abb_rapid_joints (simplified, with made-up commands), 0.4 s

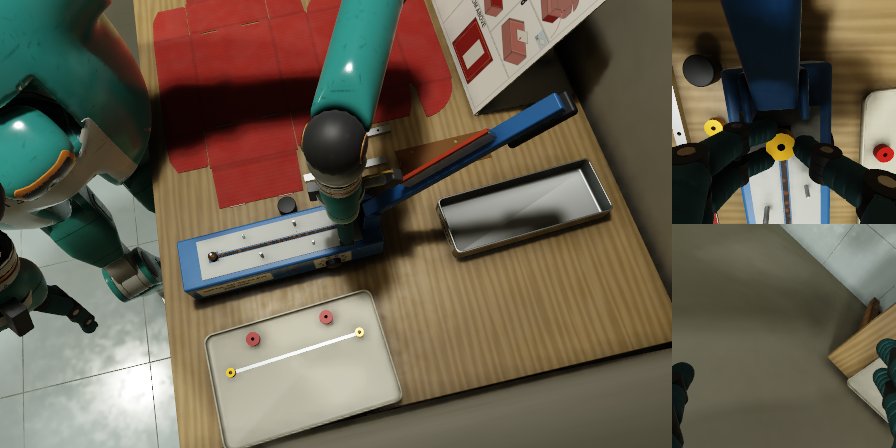R joints 121 41 -83 110 102 -107 -18, 391 -91 285, 20 -43 -88, -27 84 -48, 126, tips 0 -75 146, 12 74 147, -12 74 147. L joints 59 79 -52 116 -96 85 22, 406 315 97, 1 0 -100, 88 -48 1, 11, tips 0 15 145, 12 -13 146, -12 -14 146. Torso joints 473. Base. Camera 643 172 829, -30 17 -94, 58 81 -5
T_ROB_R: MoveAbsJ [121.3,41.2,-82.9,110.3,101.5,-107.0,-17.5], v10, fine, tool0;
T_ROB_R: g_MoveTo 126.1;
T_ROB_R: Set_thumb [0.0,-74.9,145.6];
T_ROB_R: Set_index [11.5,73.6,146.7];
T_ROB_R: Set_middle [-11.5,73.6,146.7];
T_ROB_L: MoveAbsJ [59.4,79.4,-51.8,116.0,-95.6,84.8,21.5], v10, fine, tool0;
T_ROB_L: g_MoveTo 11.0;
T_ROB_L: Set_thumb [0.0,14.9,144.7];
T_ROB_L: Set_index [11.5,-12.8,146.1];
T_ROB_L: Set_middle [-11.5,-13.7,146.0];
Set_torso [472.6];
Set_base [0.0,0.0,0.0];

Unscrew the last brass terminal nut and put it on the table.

T_ROB_L: MoveAbsJ [58.5,79.1,-50.4,115.6,-95.8,85.9,67.7], v20, fine, tool0;
T_ROB_L: g_MoveTo 0.0;
T_ROB_L: Set_thumb [0.0,9.9,143.1];
T_ROB_L: Set_index [11.5,-9.0,144.6];
T_ROB_L: Set_middle [-11.5,-8.7,145.0];
Set_base [-0.1,0.0,0.0];
